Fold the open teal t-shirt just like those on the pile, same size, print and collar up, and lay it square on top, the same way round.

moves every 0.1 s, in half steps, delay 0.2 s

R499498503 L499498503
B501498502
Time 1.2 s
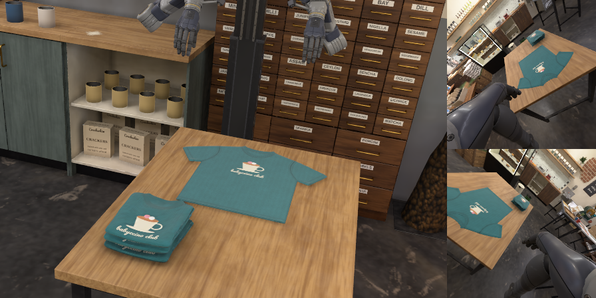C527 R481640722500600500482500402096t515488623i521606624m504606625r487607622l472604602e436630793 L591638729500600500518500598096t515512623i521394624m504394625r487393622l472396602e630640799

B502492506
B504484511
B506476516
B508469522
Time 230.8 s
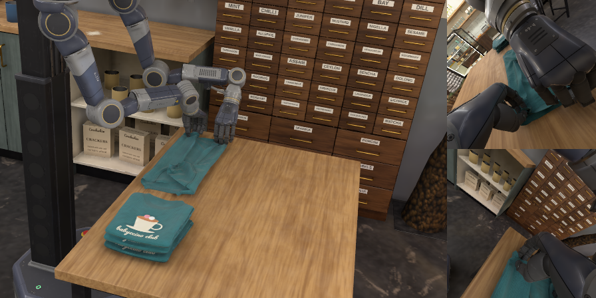C527 R486712690500600501526499597001t516543622i521559625m504559624r487555622l473558609e423664614 L515711681500600499526501597000t516455621i521440624m504442624r487444622l472442609e451665713

R496472493503500501500 L496474493503500501500t502488495m500503499
R496470491503500501500m500496499 L496472491504500499500i500510497r500501500l500501500
R495470489503500498500i500488496r500499500 L496470491
R495468489t501513495 L495470489502500499500t502487495
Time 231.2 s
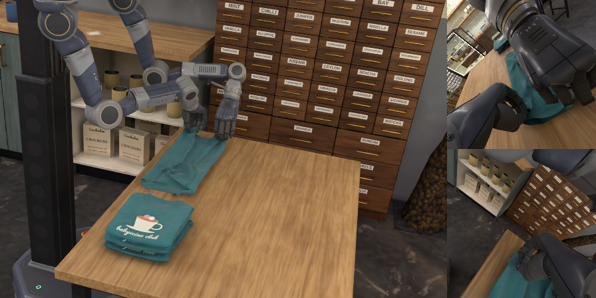C527 R486706689500600503526497597001t516543622i521559625m504559624r487555622l473557609e422664614 L515705680500600501526499597000t515455622i521440625m504443624r487444622l472442609e451664712

R496468486503500501500l500499500 L494470487503500498500i499511497
R493466483503500501500t501514494 L492468484504500499500m500503499
R492466481503500498500r500499500 L492466481t502487494r500501500l500501500
R492464477504500499500i499487496m500496498 L493466478504500499500t502486494i499512496m500504499
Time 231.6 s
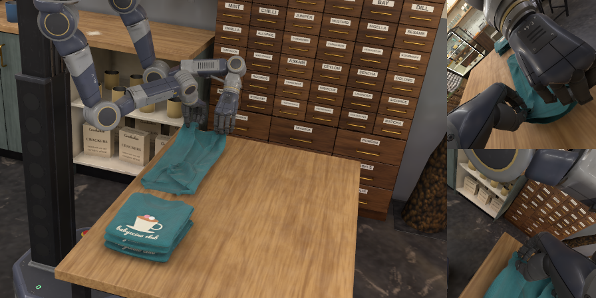C527 R485699686501600505526495596001t516543622i522559625m504558625r487554622l472556609e421665612 L514699678501600503526497597000t516455622i521440625m504443624r487445622l472443609e451664712

R489464473504500499500 L491466475l500501500
R488464472504500499500t501514494 L488466472503500498500r500501500
R488464467504500499500t501515494l500499500 L488466467506500498500t502485494l500501500
R488466464506500498500m501496499 L487468466506500498500
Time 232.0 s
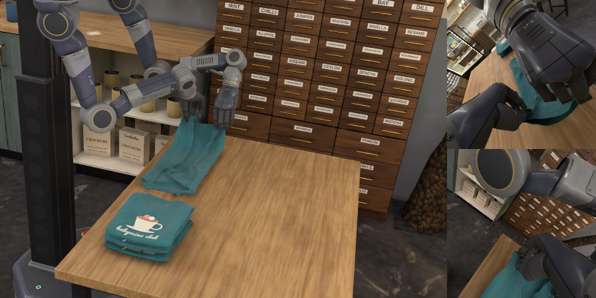C527 R483691681502600508526491596000t516543622i522558626m504558624r487553622l472556609e418666610 L513691673502600506526494596000t515455622i521441625m504444624r487446622l472444609e453664710

R488468464506498498500 L487470466506500498500
R486470461504498499500i498487495m501495498r500499500 L487470463506500498500t502485493m501504498r500501500
R487470458504500499500m500495498 L488470460506500498500i500513495l500501500
R485472455506500498500 L486474457506500498500
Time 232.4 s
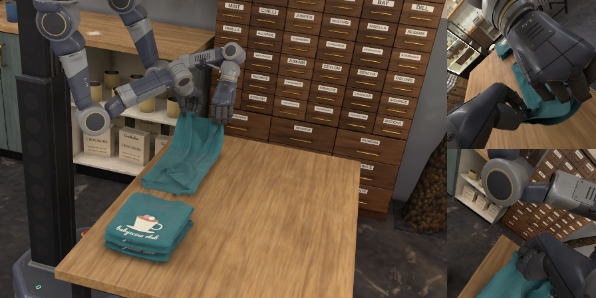C527 R481684673503599513525487596000t516543622i522558626m504558625r487553622l472555609e415667608 L510684665503599511526489596000t515455623i521441626m504444624r487447622l472445609e455663708

R483474453506500498500 L485476455506500498500
R484480451506500498500t502515494 L483480453506500498500
R484488451506500498500 L483486453505500497500
R484492451506500498500 L483492453505500497500
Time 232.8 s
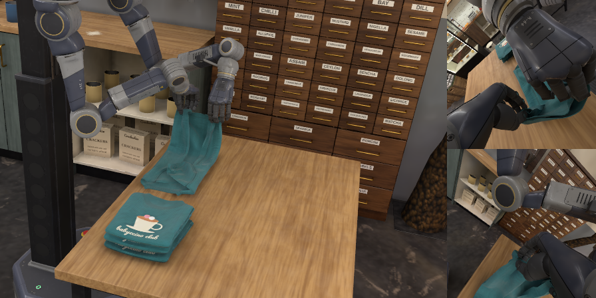C527 R478678663505598518525482595000t515543622i521558626m504558625r487552622l472555609e410668607 L508679656504599516525484595000t516455622i522441625m504444624r487448622l472446609e458661704

R483494449508500497500l500499500 L483496453508500497500
R482498447508500497500 L482498452508500497500
R482500447506500498500 L481498450506500498500
R483498449506500498500 L482498452506500498500
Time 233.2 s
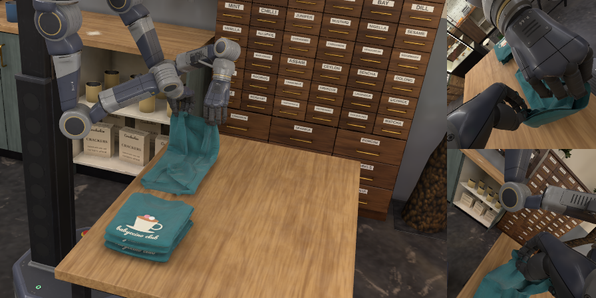C527 R475676652507597523525476594000t515543622i521559626m504558625r487552622l472554609e404670606 L505677645506598521525478594000t516455622i522441625m504444624r487448622l472446609e459659699

R482500452506500498500 L483500453506500498500
R483504453506500498500 L485504455506500498500
R485512455507500500500 L487510458506500498500
R487518458506500501500 L486516461505500497500
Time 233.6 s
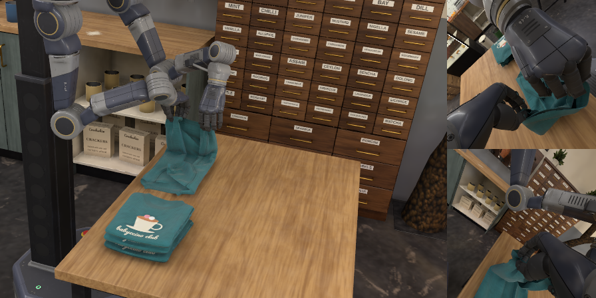C527 R472676640508596528525470592000t515544622i521559626m504558625r487552622l472554609e398670607 L501677634507596526525473593000t516455622i522441625m504444624r487448622l472446609e461657694

R488524460504500499500 L487520463505500497500
R486526461503498498500 L487524466506500498500
R487528463504500499500 L487526466504500499500
R487528466504500499500 L489526466503500498500
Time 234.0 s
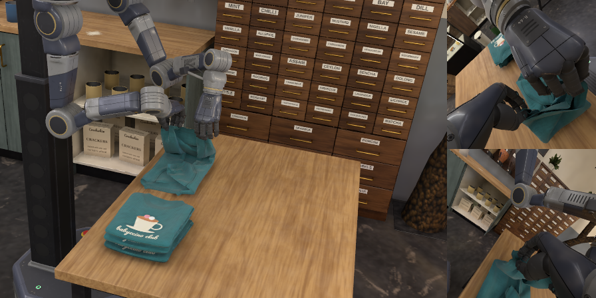C527 R469681631509594533524466591000t515544622i521559626m504558625r487552622l472554609e395671608 L499681625508595531524468592000t516455622i522441625m504444624r487448622l472446609e462654689

R489526469503500498500 L490524471503500498500
R490522471503500498500 L489522473503500498500
R491522472 L489520473503500498500
R491522475503500501500 L491520475
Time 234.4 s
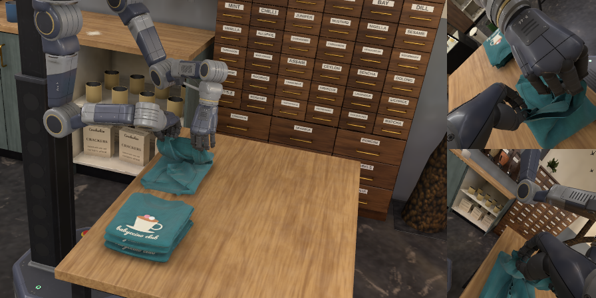C527 R467687623510593536524462590000t515544622i521559626m504558625r487552622l472554609e393671609 L497687618509593534524464590000t516455622i522441625m504444624r487448622l472446609e462653684

R491520475503500501500 L491520479502500499500
R492518477502500499500 L492518481502500499500
R492518481502500499500 L492516481502500499500
R493518483 L492516484
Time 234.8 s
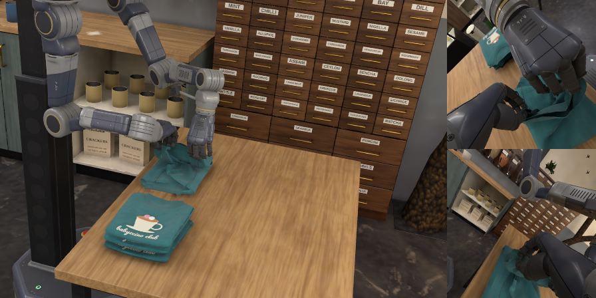C527 R465692617510592539524460589000t515544622i521559626m504558625r487552622l472554609e393671609 L495692612510593537524462589000t516455622i522441625m504444624r487448622l472446609e461651681

R494518484502500499500 L494516487502500499500
R494516487 L494514487
R495512489 L495512489
R496508493 L496508493
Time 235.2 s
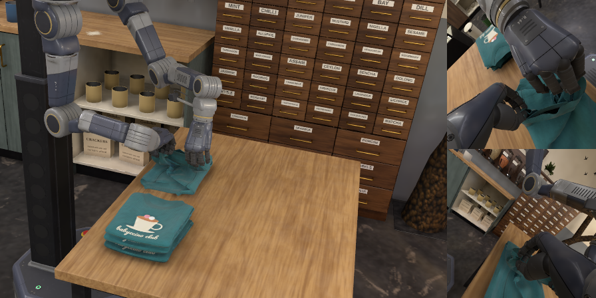C527 R464696613511591540523458588000t515544622i521559626m504558625r487552622l472554609e394671609 L494696609510592538523460589000t516455622i522441625m504444624r487448622l472446609e461650678

R496504498500500500500
hold
hold
hold
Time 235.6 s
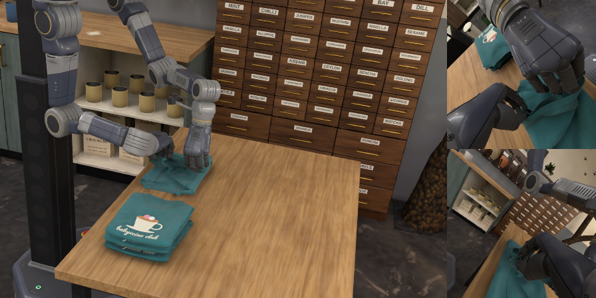C527 R464698611511591540523458588000t515544622i521559626m504558625r487552622l472554609e394671609 L494697607510592538523461589000t516455622i522441625m504444624r487448622l472446609e461649676

hold
hold
R499500506 L499498503
L501500504
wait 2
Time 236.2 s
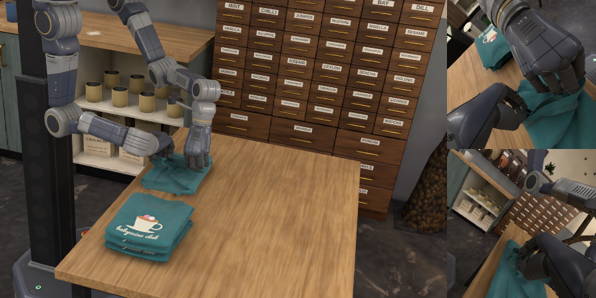C527 R464698612511591540523458588000t515544622i521559626m504558625r487552622l472554609e394671609 L494697607510592538523461589000t516455622i522441625m504444624r487448622l472446609e461649677

R498498501
L498498501502500499500
hold
hold
Li498512496
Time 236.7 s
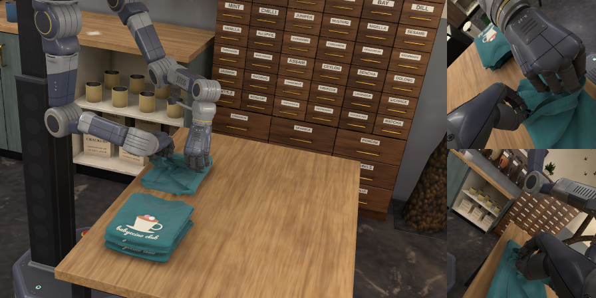C527 R464698612511591540523458588000t515544622i521559626m504558625r487552622l472554609e394671609 L494698607511592539523460589000t516455622i522441625m504444624r487448622l472446609e461649676

R498500501 L498498501
R498500497502500499500 L495500496
R496502493 L494504492
R496504491502500499500 L494506487503500501500
R496506491 L494506484
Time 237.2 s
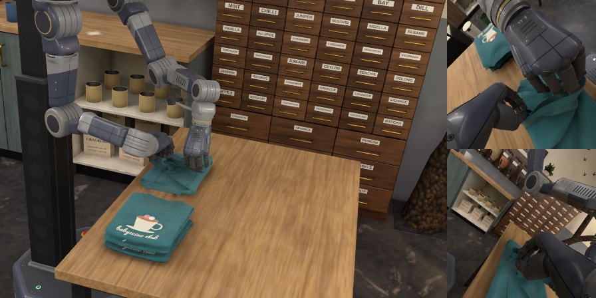C527 R463698611511591541523457587000t515544622i521559626m504558625r487552622l472554609e394671609 L494698606511592539523460589000t515455622i521441625m504445624r487448622l472446609e461649676

R495508489 L493506483
R494510487500500500500 L493508483
R494510487 L492508484
R493508490 L492508484
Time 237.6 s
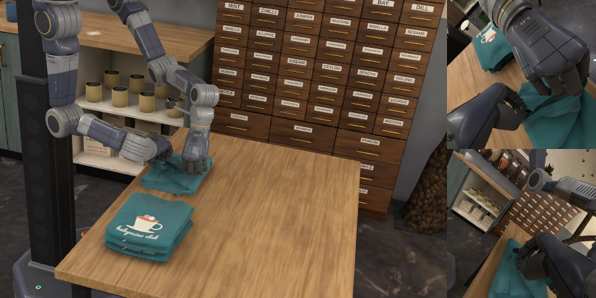C527 R463700608511590542523457587000t515544622i521559626m504558625r487552622l472554609e395671608 L493700602510591540523459588000t515455622i521441625m504445624r487448622l472446609e461646672

R493508490 L494508484
R496508491500500500500 L496506486
R497506495 L496504491
R496502498 L497504495
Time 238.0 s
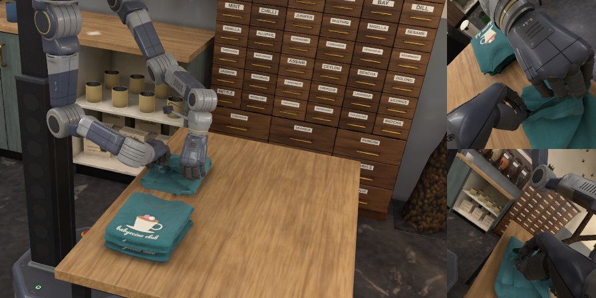C527 R462702605511590542523457587000t515544622i521559626m504558625r487552622l472554609e396670608 L491702598510591540523459588000t515455622i521441625m504445624r487448622l472446609e461644669

R497500499
hold
hold
hold
R497504499 L496502498
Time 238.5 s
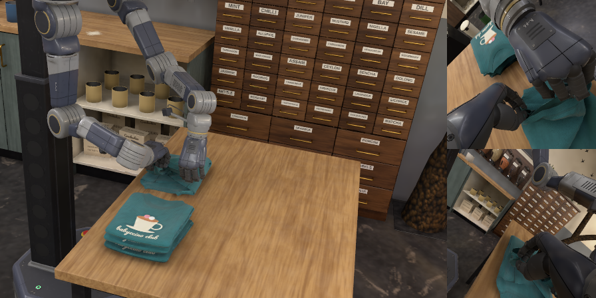C527 R461703604511590542523456587000t515544622i521559626m504558625r487552622l472554609e396670607 L491703597510591540523459588000t515455622i521441625m504445624r487448622l472446609e460642667

R498510497 L496508493
R498510497 L496510491
R498508497 L494508492
R498506497498500501500 L496506493
R496504498496500501500 L497504495496500501500
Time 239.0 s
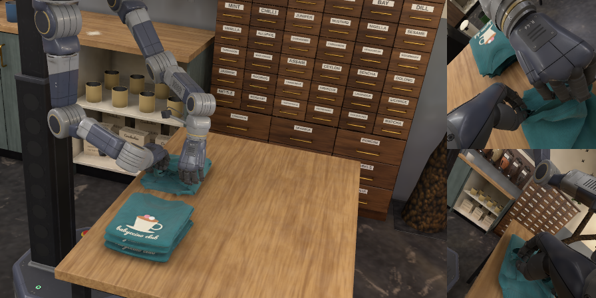C527 R461705604511590542523456587000t515544622i521559626m504558625r487552622l472554609e396670607 L491704595510591540523459588000t515455622i521441625m504445624r487448622l472446609e460641665

R497502499496500501500t501509496i500490496m500497498r500502500l500502500 L497502499t502491496i500509497m500501499r500498500l500498500
R498500501496500501500t500498500i500497498m500500499r500506500l500506500 L499502503496500501500t501503500i500503499m500498500r500494500l500494500
R498498501494500502500t500487502i500505499m500506500r500511500l500512500 L498498501491500501500t500514502i500495500m500492501r501492499l500489500
R498498501492500503500t500489502i500503500m500504501r500507500l500507500 L498498501489500502500t500512502i500498500m500495501r500493500l500493500
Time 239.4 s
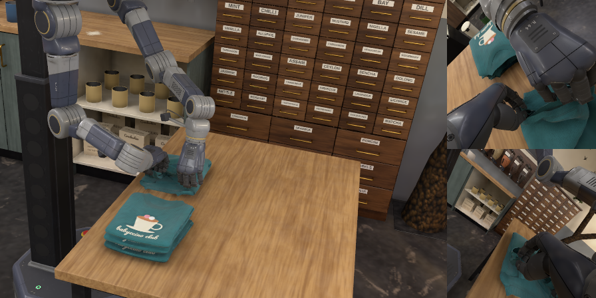C527 R461706602511591540523458588000t515544622i521559626m504558625r487553622l472554609e396670607 L490706594510592539523460589000t515455622i521441625m504445624r487447622l472446609e460640665

R499498498489500502500t500485502i500509501m500507501r500509500l500508500 L497500499491500504500t500516501i500492500m500490501r500491500l500492500
R497500495488500503500t500494500i500504500m500503500r500504500 L497500495488500503500t500506500i500497500m500496500r500495500l500496500
R495500489486500504500t500495500i500504500m500504500r500505500l500505500 L494498492488500503500t500505500i500495500m500495500r500494500l501495500
R493500486486500504500 L495496489488500503500t500502500i500497500m500497500r500496500l501496500
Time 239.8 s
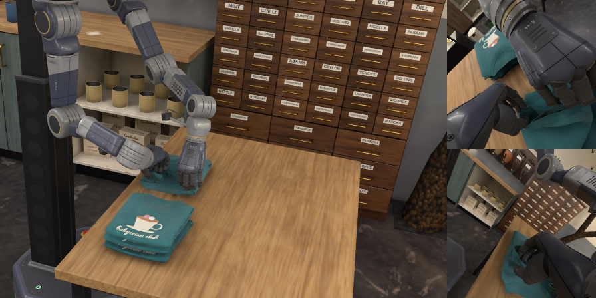C527 R461706602509593535524464590017t515531624i521563625m504563625r487563622l472565609e396670607 L490706593508594532524467591016t515469624i521438625m504437625r488438622l472435609e459643667

R493498483488500503500t500498500i500502500m500503500r500503500l500503500 L494498484486500504500i500497500l500497500
R492498481488500503500t500498500i500503500m500503500r500503500l500503500 L493500483486500504500t500502500i500498500m500498500r500498500l500497500
R492498481488500503500t500498500r500502500 L492500484489500502500
R494496480489500502500t500497500i500503500m500503500r500502500l500503500 L492498484491500501500t500503500i500497500m500498500r500498500l500498500
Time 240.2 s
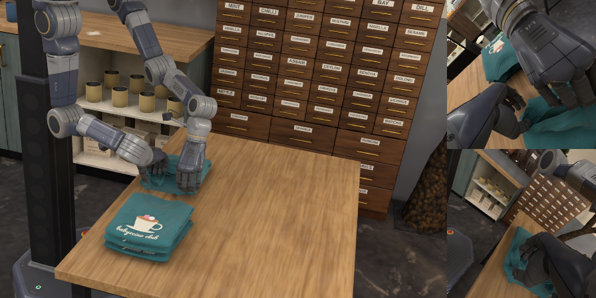C527 R460706598506597525525474593026t515526624i521567625m504567625r487568622l472570609e396670607 L489706589506597523525477594027t515474624i521432625m504432625r488432622l473430609e459645669

R495492482491500501500 L493494486491500501500i500498500r500498500
R494488484491500501500t500496500i500503500m500503500r500504500l500503500 L496486486489500502500t500504500i500496500m500496500r500496500l500496500
R495480489491500504500i500503500m500503500l500503500 L496480491491500504500
R494474492491500504500t500496500i500503500m500503500r500504500l500503500 L497476495492500503500t500504500i500496500m500496500r500496500l500496500
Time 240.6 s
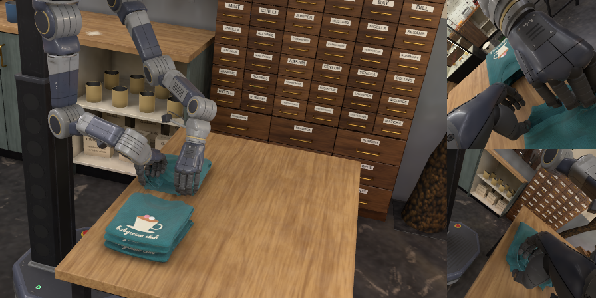C527 R458706593505598517525482595032t515523624i521571625m504571625r487571622l472573609e397670606 L488706585504599515525484595031t515476624i521430625m504430625r488429622l472427609e458645668

R499470498491500501500t500496500i500504500m500504500r500504500l500504500e499500488 L498472501491500501500t500504500i500496500m500496500r500496500l500496500
R501470504491500501500t500496500e492500481 L502468506489500502500t500504500
R499472510492500503500t500495500i500505500m500505500r500504500l501505500e492498484 L502470511491500504500t500505500i500496500m500496500r500496500l500496500
R501476512492500503500e495498489 L504478514492500503500l500497500
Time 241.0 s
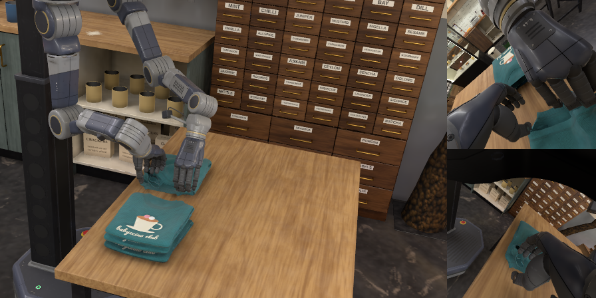C527 R458701590503599510526489596040t515519624i521574625m504575625r487576622l472577609e397670605 L487701583502600508526491596040t515481624i521425625m504425625r487425622l472422609e458647670

R501486509 L504486509
Li500499500m500499500r500499500
hold
hold
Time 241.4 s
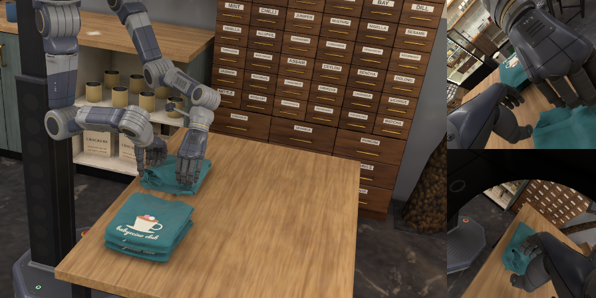C527 R458696591501600505526495596049t515515624i521579625m504579625r487579622l473582609e396670603 L488696584501600503526497597049t515485624i521421625m504421625r487421622l472419609e458649673

R498498504 L498498504
R499498506 L499498506
R500500507 L500500507 B500498500
R500500507 L500498507
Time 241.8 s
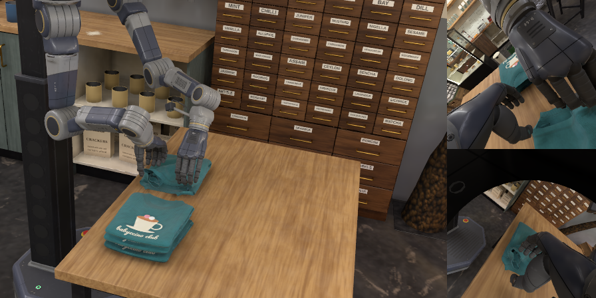C527 R458696592501600505526495596050t515514624i521579625m504580625r487579622l473582609e396670603 L488696584501600503526497597049t515485624i521421625m504421625r487420622l472418609e458649673

R500498507 L500498507 B500497500
R501498509 L501498509 B500496500
R501500512 L502498511 B500495500
R501500512 L502500513 B500495500
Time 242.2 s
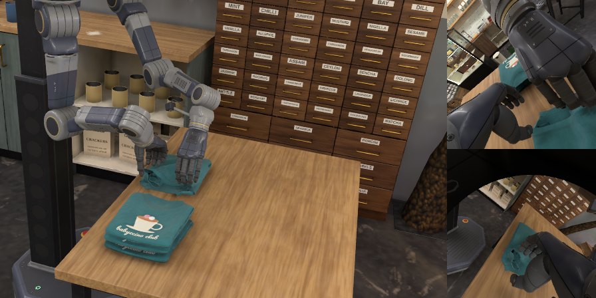C527 R458696592501600505526495596050t515514624i521579625m504580625r487579622l473582609e395670602 L488696585500600503526497597049t515486624i521421625m504421625r487420622l472418609e457650673

R502498513 L500500514 B500494500
R504498517 L501498516 B500493500
R504498517 L504498517 B500492500
R504498517 L504498517 B500492500
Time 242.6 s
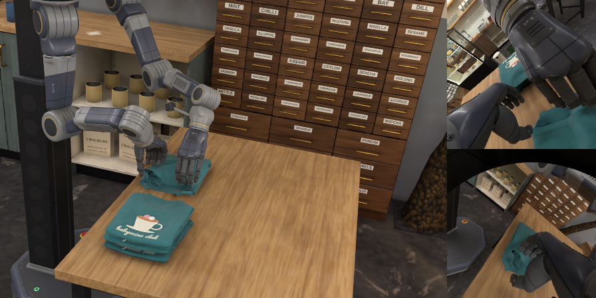C527 R458696592501600505526495596050t515514624i521579625m504580625r487579622l473582609e394670601 L488696585501600503526497597049t515486624i521421625m504421625r487420622l472418609e456651672

R504500517 L503498519 B500491500
R503500519 L504500521 B500491500
R503498522 L504500521 B500490500
R504498524 L506498523 B500489499
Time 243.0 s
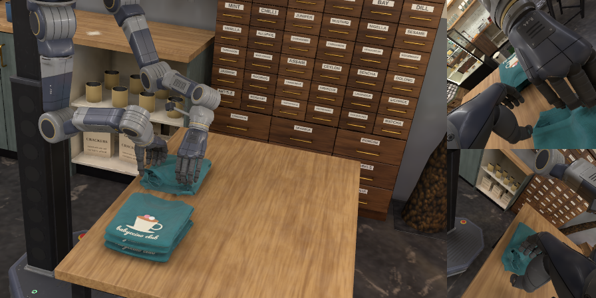C527 R458696592501600505526495596050t515514624i521579625m504580625r487579622l473582609e393670598 L488696585501600503526497597049t515486624i521421625m504421625r487420622l472418609e455652671

R507500524 L506498523 B500489499
R506500523 L504498524 B500488500
R505498526 L506498527 B500487500
R506498527 L506500527 B500487500
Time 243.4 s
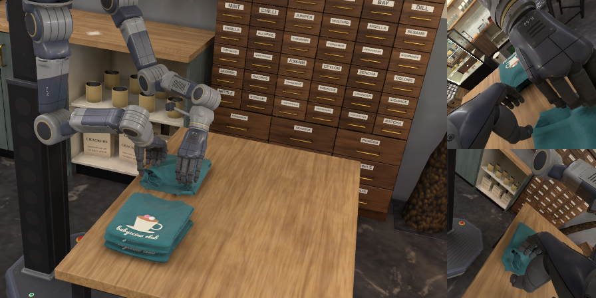C527 R458696592501600505526495596050t515514624i521579625m504580625r487579622l473582609e390670595 L488696585501600503526497597049t515486624i521421625m504421625r487420622l472418609e453654669

R506498527 L505500526 B500487500
R507500529 L507498529 B500486500
R507500529 L506498530 B500486500
R506498530 L507498529 B500486500
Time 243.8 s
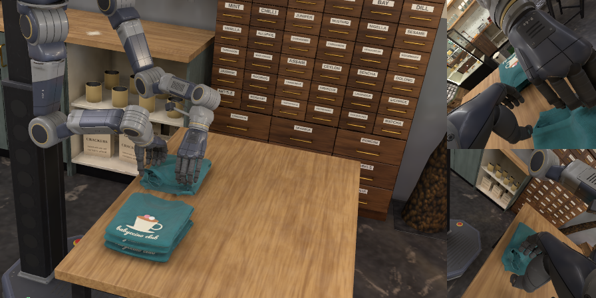C527 R458696592501600505526495596050t515514624i521579625m504580625r487579622l473582609e388670590 L488696585501600503526497597049t515486624i521421625m504421625r487420622l472418609e451656667

R507498532 L508500531 B500485500
R507500532 L507500532 B500484500
R508500531 L507498532 B500484499
R508498531 L507498532 B500484499
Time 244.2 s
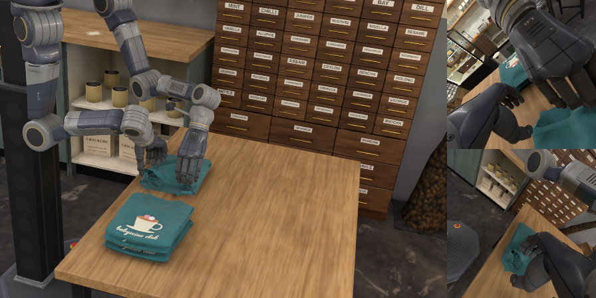C527 R458696592501600505526495596050t515514624i521579625m504580625r487579622l473582609e386670584 L488696585501600503526497597049t515486624i521421625m504421625r487420622l472418609e449658664

R507498532 L508500533 B500484500
R508498533 L509500532 B500484500
R509498535 L509498535 B500484500
R509500535 L508498533 B500483500
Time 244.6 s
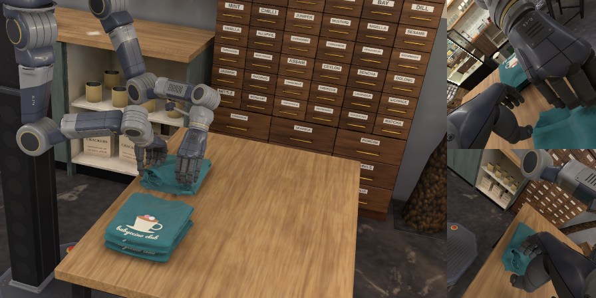C527 R458696592501600505526495596050t515514624i521579625m504580625r487579622l473582609e384670577 L488696585501600503526497597049t515486624i521421625m504421625r487420622l472418609e445660661

R508500533 L508498533 B500483500
R507498532 L508500533 B500483500
R508498533 L508500533 B500483500
R509500535 L508498533 B500483499
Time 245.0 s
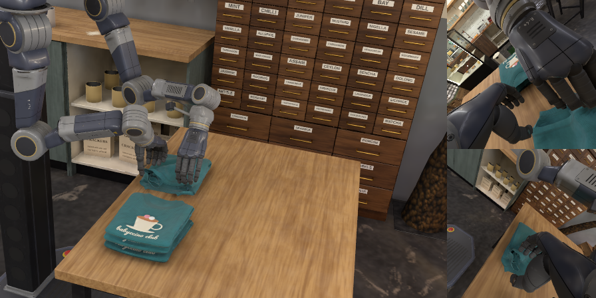C527 R458696592501600505526495596050t515514624i521579625m504580625r487579622l473582609e383670569 L488696585501600503526497597049t515486624i521421625m504421625r487420622l472418609e442661657

R508500533 L509498535 B500483499
R508500533 L508500533 B500483500
R508498533500500500500 L508500533 B500483500
R508498533 L509498532 B500483500
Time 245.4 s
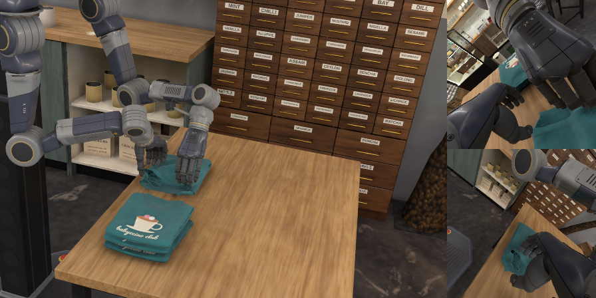C527 R458696592501600505526495596050t515514624i521579625m504580625r487579622l473582609e382670560 L488696585501600503526497596049t515486624i521421625m504421625r487420622l472418609e439663652

R508498531 L509498532 B500484500
R508500531 L507500532 B500484500
R508500533 L507500532 B500484499
R507498532 L507498532 B500484500
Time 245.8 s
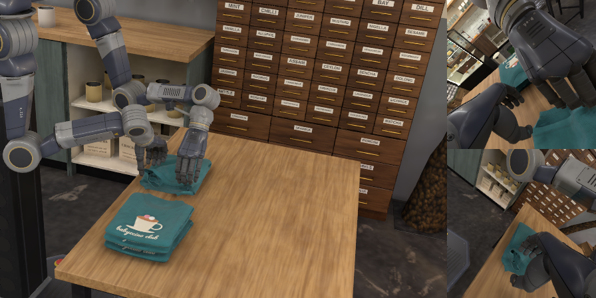C527 R458696592501600505526495596050t515514624i521579625m504580625r487579622l473582609e383670552 L488696585501600503526497597049t515486624i521421625m504421625r487420622l472418609e437663648

R506498530 L508498531 B500485500
R506500530 L507498529 B500485500
R507500529 L507498529 B500485499
R507498529 L507500529 B500486500
